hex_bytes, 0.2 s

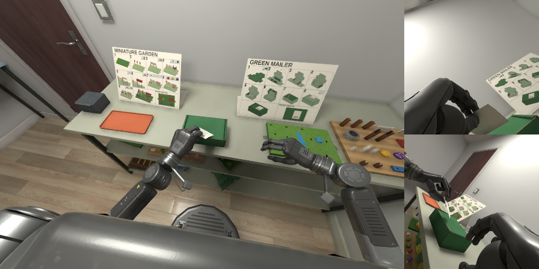R 255 469 255, -53 74 42, -58 -67 46, 36, tips 15 21 124, 24 72 125, 7 73 125, -10 40 66, -21 39 59. L -17 446 329, 48 47 74, -26 88 -40, 0, tips 15 -42 123, 23 -53 124, 6 -54 125, -10 -43 56, -22 -42 51. Base. Head 8 52. Camera 1387, 0 81 59, 100 1 0

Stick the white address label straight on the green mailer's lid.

7F18278208288067E09E08008008008008008008008008008008008008008008007F87FA8258167DA7ECFFF800800800800800800800800800800800800800800800800800800800800
